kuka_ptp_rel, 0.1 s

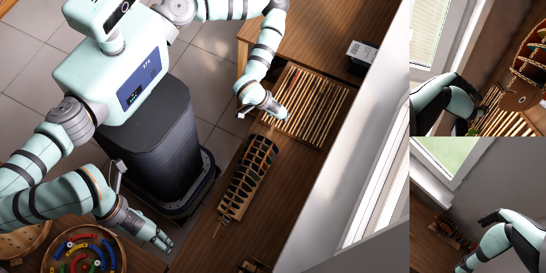R joints 119 100 -76 111 -112 102 -172, 430 -332 1279, 0 0 -100, 100 0 0, 81, tips 13 -10 103, 18 89 104, 3 90 105. L joints 69 62 -77 126 71 -115 121, 457 225 929, 2 32 -95, -99 -10 -5, 4, tips 12 -27 104, 13 -52 106, 5 -36 62. Torso joints 270. Base. Camera 649 -350 2091, -28 30 -91, 81 58 -7

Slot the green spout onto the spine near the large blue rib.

L: PTP_REL {A1 -1.88, A2 3.19, A3 0.61, A4 -1.32, A5 -3.17, A6 5.91, A7 -4.96}
L: GRIP(4.1)
